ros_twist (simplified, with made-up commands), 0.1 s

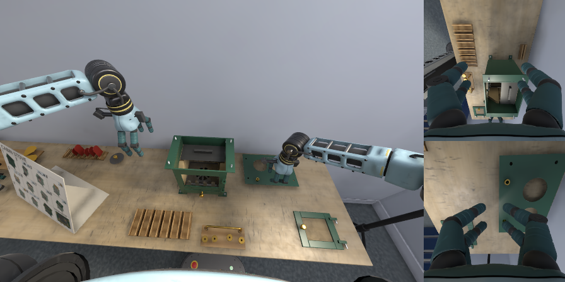R 470 -254 162, 0 -1 -100, 100 -1 0, 27, tips 19 -21 131, 19 22 131, -19 22 131, -19 -22 131. L 457 275 382, 0 -1 -100, 100 0 0, 88, tips 18 52 131, 19 -52 131, -19 -52 131, -19 52 131. Base. Camera 139 13 783, 64 3 -77, 6 -100 1

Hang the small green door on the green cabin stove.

right_twist: {linear: {x: -0.011, y: -0.009, z: 0.003}, angular: {x: 0.02, y: -0.02, z: 0.00}}
right_gripper: {position: 0.027}
right_thumb: {thumb_x: 0.000, thumb_y: 0.000, thumb_z: 0.000}
right_index: {index_x: 0.000, index_y: 0.000, index_z: 0.000}
right_middle: {middle_x: 0.000, middle_y: 0.000, middle_z: 0.000}
right_ring: {ring_x: 0.000, ring_y: 0.000, ring_z: 0.000}
left_twist: {linear: {x: -0.013, y: -0.011, z: 0.008}, angular: {x: 0.02, y: -0.02, z: 0.00}}
left_gripper: {position: 0.088}
left_thumb: {thumb_x: 0.000, thumb_y: 0.000, thumb_z: 0.000}
left_index: {index_x: 0.000, index_y: 0.000, index_z: 0.000}
left_middle: {middle_x: 0.000, middle_y: 0.000, middle_z: 0.000}
left_ring: {ring_x: 0.000, ring_y: 0.000, ring_z: 0.000}
cmd_vel: {linear: {x: -0.183, y: -0.163}, angular: {z: 0.00}}
